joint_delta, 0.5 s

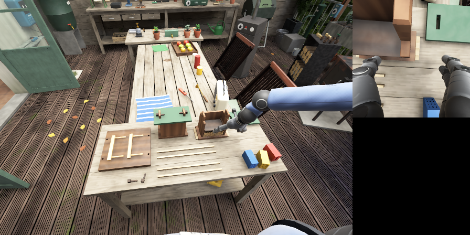R joints 90 63 -121 115 -44 -28 -138, 701 -413 90, 38 0 -93, 0 -100 0, 152, tips 0 -88 177, 15 87 178, -15 87 178. Torso joints 828. Base. Camera 135 -18 863, 68 -7 -73, -11 -99 -1

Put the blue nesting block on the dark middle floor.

R504497496496502502501501t500500500i500500500m500499500 B500500500
